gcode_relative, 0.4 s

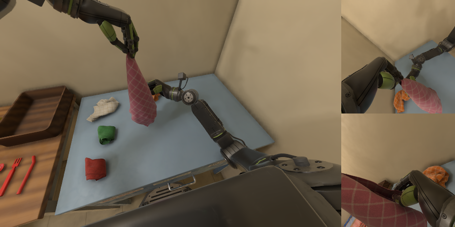R 528 0 1009, -1 99 -12, 100 1 0, 8, tips 15 33 124, 21 54 126, 4 58 126, -12 58 122, -28 60 109. L 477 3 1203, 3 -21 -98, -18 96 -21, 0, tips 10 -46 123, 21 -47 125, 4 -53 127, -12 -47 122, -28 -48 109. Base. Head -15 52. Camera 96 -19 1373, 59 -16 -79, -26 -97 0

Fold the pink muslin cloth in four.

T1 G91 G1 X-3.1 Y0.6 Z0.1 A0.0 B0.0 C0.0 S0.0
T1 M100 (thumb) 0.1 4.8 0.0
T1 M100 (index) 0.0 -4.6 -0.6
T1 M100 (middle) 0.0 -7.3 0.1
T1 M100 (ring) 0.0 -7.3 0.1
T1 M100 (little) 0.6 -6.3 0.1
T2 G91 G1 X0.0 Y0.0 Z0.0 A0.0 B0.0 C0.0 S0.4
